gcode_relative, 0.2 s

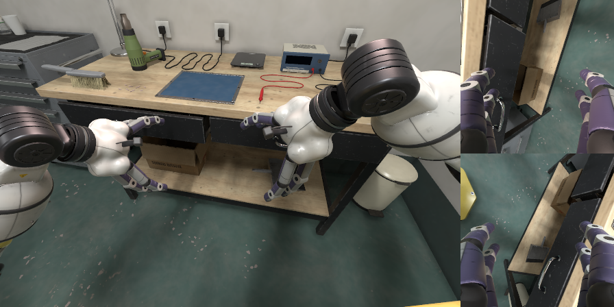R 574 -148 840, 41 31 -86, 85 21 48, 202, tips 29 -117 235, 29 117 235, -29 117 235, -29 -117 235. L 669 222 788, 59 -35 -72, -78 -2 -63, 202, tips 29 117 235, 29 -117 234, -29 -117 234, -29 117 234. Camera 168 -6 1246, 72 -6 -69, -8 -100 0

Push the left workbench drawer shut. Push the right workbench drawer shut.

T1 G91 G1 X3.2 Y2.8 Z-48.1 A-4.1 B-2.0 C-0.5 S201.7
T2 G91 G1 X1.7 Y-8.4 Z-33.8 A6.7 B-0.3 C-3.2 S201.7
